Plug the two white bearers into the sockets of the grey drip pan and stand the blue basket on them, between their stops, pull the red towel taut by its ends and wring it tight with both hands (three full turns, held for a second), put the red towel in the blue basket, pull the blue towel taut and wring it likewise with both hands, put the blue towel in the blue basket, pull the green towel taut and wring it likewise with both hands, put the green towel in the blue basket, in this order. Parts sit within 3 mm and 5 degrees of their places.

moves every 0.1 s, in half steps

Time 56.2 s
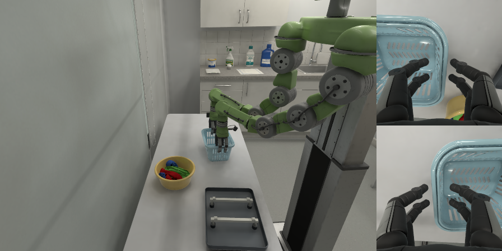C527 R541681578500600499508499400042t519471646i518529646m482529647r482471647e597627525 L546681524500600499509499400042t519529646i518471646m482471646r482529647e588611460

L502498498
Rt500502500i500498500m500497500r500503500 Lt500498500i500503500m500502500r500497500
Rt500505500i500495500m500495500r500505500 Lt500496500i500505500m500504500r500495500
Rm500495500 Lt500496500
Rt500505500i500495500m500495500r500505500 Lt500496500i500505500m500504500r500495500
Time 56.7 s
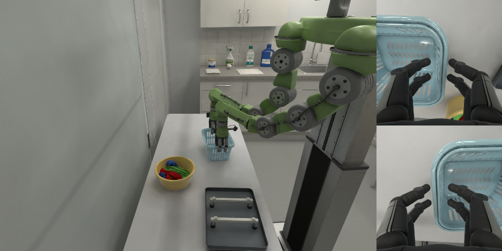C527 R541681578500600500508500400034t519476646i518525646m482525647r482475647e597627525 L546681524500600500509500400034t519525646i518476646m482475646r482524647e588611460

Rt500505500i500495500m500495500r500505500 Lt500496500i500505500m500504500r500495500
Rt500505500m500495500r500505500 Lt500496500i500505500m500504500r500495500
Rt500505500i500496500m500495500r500505500 Lt500496500i500505500m500504500r500495500
Rt500505500i500496500m500495500r500505500 Lt500496500i500505500m500504500r500495500
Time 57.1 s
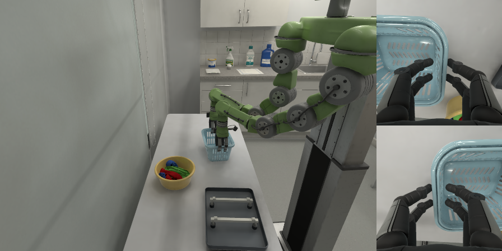C527 R541681578500600500508500400023t519482646i518520646m482519647r482481647e597627525 L546681524500600500509500400023t519520646i518481646m482479646r482519647e588611460

Rt500505500i500496500m500495500r500505500 Lt500496500i500505500m500504500r500495500
Rt500505500i500496500m500495500r500505500 Lt500496500i500505500m500504500r500495500
Rt500505500i500496500m500495500r500505500 Lt500496500i500505500m500504500r500495500
Rt500499500i500496500m500495500r500505500 Lt500501500i500505500m500504500r500495500
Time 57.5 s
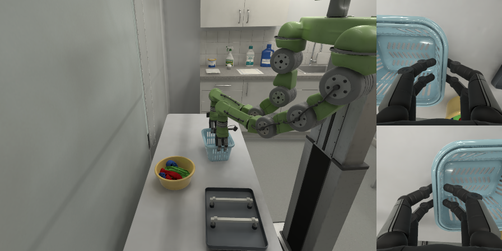C527 R541681579500600500508500400014t519486647i518516646m482514647r482486647e597627525 L546681524500600500509500400014t519516647i518487647m482483646r482514647e588612459

Rt500499500i500496500m500495500r500505500 Lt500501500i500505500m500504501r500498500
R503498496i500495500m500495500r500505500 Li500505500m500504501r500500499
Ri500495500m500494500r500501500 Li500505500m500504500
Ri500495500m500500499r500500499 Li500505500m500506500
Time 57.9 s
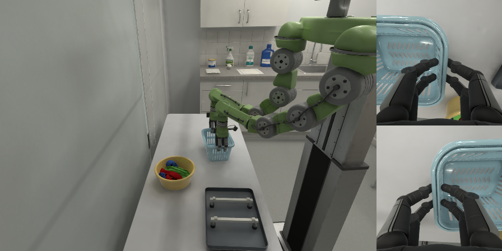C527 R541681578500600499508500400011t519484647i518511647m482510647r482488647e597627525 L546681524500600500509500400011t519518647i518491647m482487647r482514647e588612459

Ri500495500m500500499 Li500500499m500506500
Rt500508497i500491496m500488495r500513495 Li500500499m500505500
Rt500523489i500471482m500467481r500533482 Li500502499
Rt500534479i500457465m500454464r500546465 Lt500485494i500523489m500521489r500479491
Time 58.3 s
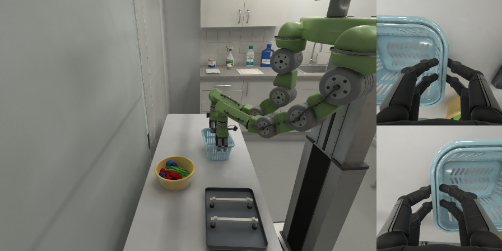C527 R541681578500600499508499400004t519488646i518507645m482507645r482493645e597627525 L546681524500600500509500400011t519518647i518491647m482491648r482514646e588611460

Rt500536476i500455461m500452459r500546461 Lt500471485i500540473m500539472r500462476
Rt500534477i500456463m500454461r500544463 Lt500464477i500549457m500548456r500452461
Rr500543465 Li500547458m500546459r500455463
Rm500455462 Li500544463m500542464r500458467
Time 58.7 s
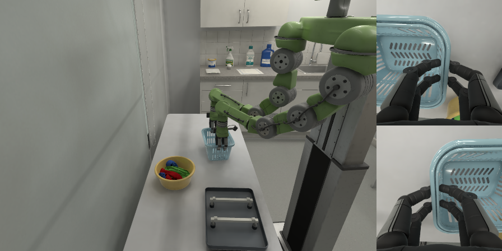C527 R541681578500600497509497400002t519489645i518507644m482506644r482494644e596627526 L546680525500600502508502400002t519514645i518496643m482496644r482508644e588612459

Li500543464m500542465
hold
hold
hold
Re498512500 L503500494
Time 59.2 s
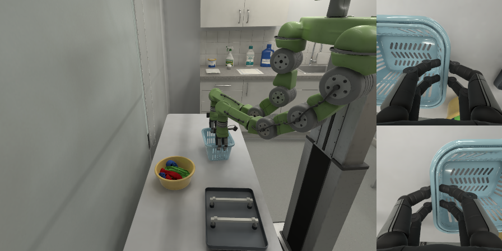C527 R541681578500600497509497400002t519489645i518507644m482506644r482494644e596627526 L546680525500600502508502400002t519514645i518496644m482496644r482508644e588612459

Re498516498 Le497488510
R502490502 L503496494
R501472504510502499500 L503482496496500499500
R502454502 L505466495498500500500
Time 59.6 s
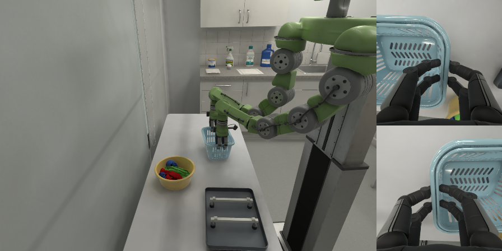C527 R541679578500600498509498400002t519489645i518507644m482506644r482494644e596628526 L546679525500600503508503400002t519514645i518496644m482496644r482508644e588612458

R503436494 L504446488498498500500
R505428480508502501500 L504434472m500541466
R505428450 L502434442494500499500
R505440420 L502448411494502499500
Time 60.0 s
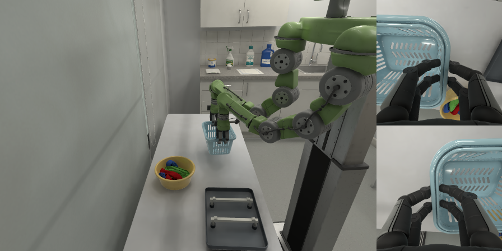C527 R542665571499600499508499400002t519489645i518507644m482506644r482494644e597625524 L546665518500600505508505400002t519514645i518496644m482496644r482508644e590614453

R506462400506504499500 L503470393
R507480394 L504488385492502499500
R509490392506504501500 L502496385492502501500
R509492394506506501500 L502500387492502501500
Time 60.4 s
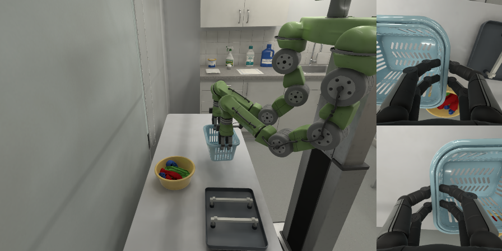C527 R543661548499600500506500400002t519489645i518507644m482506644r482494644e606623513 L546662495499600505506505400002t519514645i518496644m482496644r482508644e595620438

R509494394m500455464 L502500387492504499500t500466477
R509494394506506501500 L502500387494504499500
R507494392 L502500385
R509494392506506501500e533496495 L502502385492502501500
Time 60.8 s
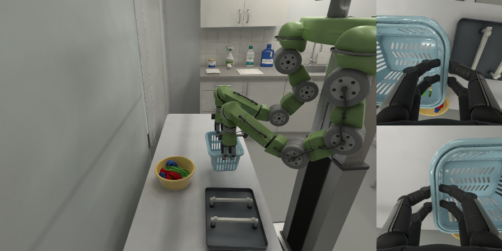C527 R544660525499600500503500400002t519489645i518507644m482507644r482495644e615621508 L546661471500600506504506400001t519513644i518496644m482496644r482508644e603623424

R509496392e524500501 L500502385492504501500
R509496392504506501500e517488506 L500502385e519494476
R507496392 L502502385492504499500m500541467
R509498394506506499500 L502502387494504501500
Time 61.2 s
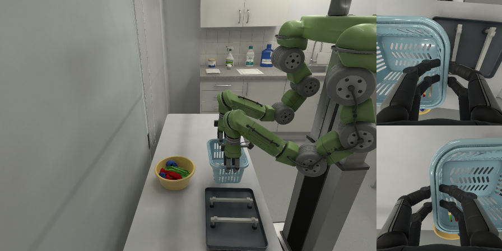C527 R545660501499600500501500400002t519489645i518507644m482507644r482495644e619619509 L546661448500600506500506400002t519513644i518496644m482496644r482508644e611624415

R509498392 L502502387
R509498392504504501500 L502502385492502501500
R509498392504506501500t499534476r500542466 L502502385492504501500
R509498394 L502500387
